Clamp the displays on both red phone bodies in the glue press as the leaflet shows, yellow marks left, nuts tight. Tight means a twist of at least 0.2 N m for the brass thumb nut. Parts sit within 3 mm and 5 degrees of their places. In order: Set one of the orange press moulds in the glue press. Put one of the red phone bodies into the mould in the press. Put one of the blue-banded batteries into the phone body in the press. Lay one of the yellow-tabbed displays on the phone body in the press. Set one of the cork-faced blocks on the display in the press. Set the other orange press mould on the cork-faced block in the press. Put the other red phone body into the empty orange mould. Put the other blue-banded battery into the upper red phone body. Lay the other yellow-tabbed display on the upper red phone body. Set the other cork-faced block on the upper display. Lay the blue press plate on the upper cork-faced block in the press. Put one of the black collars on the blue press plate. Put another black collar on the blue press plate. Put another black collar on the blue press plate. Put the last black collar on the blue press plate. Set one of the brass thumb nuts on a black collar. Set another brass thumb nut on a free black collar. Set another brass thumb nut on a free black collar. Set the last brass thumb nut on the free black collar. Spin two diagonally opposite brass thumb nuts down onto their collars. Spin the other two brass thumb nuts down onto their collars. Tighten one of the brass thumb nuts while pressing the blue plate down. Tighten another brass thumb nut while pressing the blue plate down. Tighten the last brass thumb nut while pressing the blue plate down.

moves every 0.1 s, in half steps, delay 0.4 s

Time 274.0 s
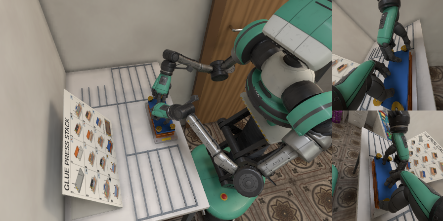C551 R508717440501600500463500407044t517514625i524573625m506573625r490540566l478539560e582707486 L505718412493599507574510433037t514480624i523428625m506427625r490460566l478461560e576684325

R482504527t490498500
R495502527t493494501
R505502525t496491501 L500520502502498502500
R512502521t499490501
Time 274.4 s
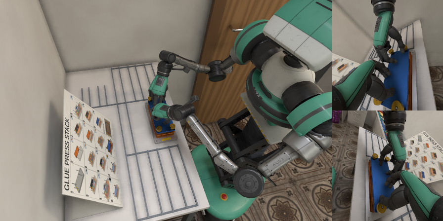C551 R504716438501600500463500407030t521528623i524573625m506573625r490540566l478539560e578706485 L505718412493599507574510433036t515478624i523428625m506427625r490460566l478461560e576684325

R517504516500500500500t501489501 L500518500
R521502506t503492501
R521500498t505495501
R518500489t507498501
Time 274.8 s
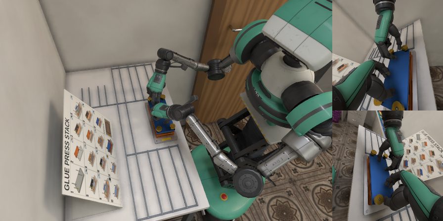C551 R502716442501600499463500407029t509529623i524573625m506573625r490540566l478539560e578705487 L505718412493599507574510433038t515480624i523428625m506427625r490460566l478461560e576684325

R512502482t508501501
R502500478t506503501 Lt503497501
R494500478t504505500
R486502479t501506500
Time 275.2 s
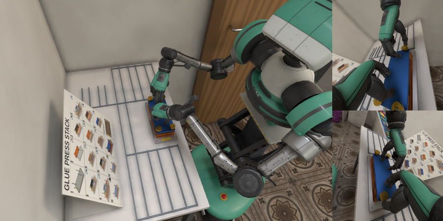C551 R506717444501600499463500407042t509516624i524573625m506573625r490540566l478539560e582706489 L505718412492599507574510433038t515480624i523428625m506427625r490460566l478461560e576685325

R478502486t499507500
R475502493t497508499
R473502503t495506499 Lt503498500
R471502513
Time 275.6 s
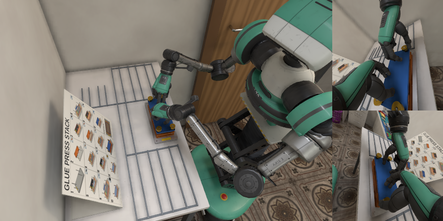C551 R508717440501600500463500407043t518515625i524573625m506573625r490540566l478539560e583707487 L505718412492599507574511434037t515479625i523428625m506427625r490460566l478461560e576685325

R475502522t489502500
R482504527t487497500 Lt503499500
R492504531t485493501 L497520504
R500506531t486488501e509502506
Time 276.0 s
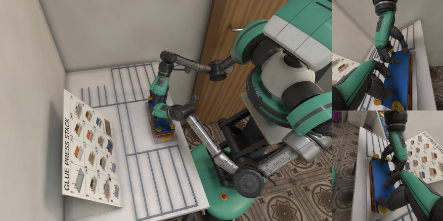C551 R505717437501600500463500407036t525522624i524573625m506573625r490540566l478539560e579706486 L505718412492599507574511434036t515478625i523428625m506427625r490460566l478461560e576685325

R511506529t489483502 Lt502499500
R518506524t493479503 L500520502
R522506525t496476503
R525508527500494498500t503477503
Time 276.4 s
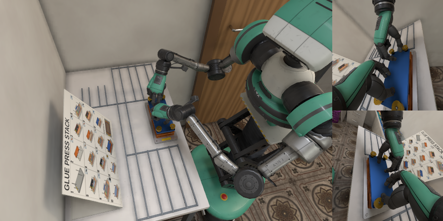C551 R502716440501600499463499407024t518534622i524573625m506573625r490540566l478539560e578705487 L505718412492599508574511434036t516479625i523428625m506427625r490460566l478461560e576685325

R515504517500460500500t506492501
R503502505500420500500t508505500e441452552 L500518500
R494500499500398500500t507509500e412418574
R495502503500392498500e405402567 L498520502t503498500
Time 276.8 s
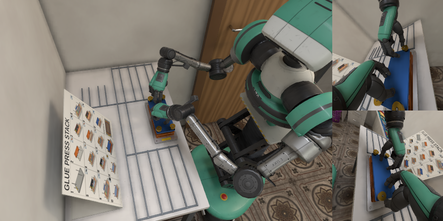C551 R505717445501600499463500407039t505519624i524573625m506573625r490540566l478539560e582706489 L505718412493599507574511434038t515480624i523428625m506427625r490460566l478461560e576685325

R497502504500392498500t502504500e405404536
R497500504498394498500e411414509
R496500501498394498500e416422490
R496500501500400500500e429430480 Lt503497500
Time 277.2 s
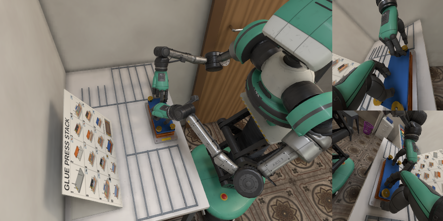C551 R507717446500600500511500401042t513516624i524573625m506573625r490540566l478539560e573697498 L505718412492599507574511434037t515479624i523428625m506427625r490460566l478461560e576685325

R495500503500434500500
R497500504500474498500e484482491
hold
R498502502500500500500 Lt503497501
